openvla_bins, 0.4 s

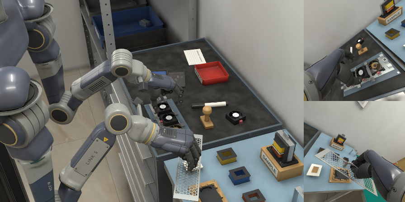R 102 157 1073, 39 75 54, 92 -28 -28, 0, tips 15 48 121, 21 53 126, 5 48 124, -12 48 121, -28 49 109. L 54 14 1358, 17 77 61, -93 34 -16, 62, tips 15 -8 124, 24 -85 125, 6 -85 125, -10 -40 66, -21 -39 60. Base. Camera 928, -6 -80 -60

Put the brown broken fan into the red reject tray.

133 146 103 128 135 133 0 128 128 128 128 128 128 128 128 128 128 128 128 128 128 128 139 151 106 126 121 149 165 128 128 128 128 128 128 128 128 128 128 128 128 128 128 128 128 128 128
